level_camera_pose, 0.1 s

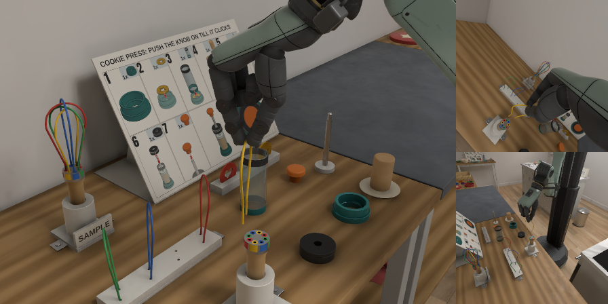R 23 282 590, -1 100 0, -90 -1 43, 0, tips 19 45 148, 22 62 150, 8 54 76, -13 50 68. Camera 567, 0 46 89, 100 0 0
R506571398499600500410499543000t500500500i500500500m500500500r500500500

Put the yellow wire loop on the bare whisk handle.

R510572395500600500410500545000t501509497i502491496m500501500r500501500
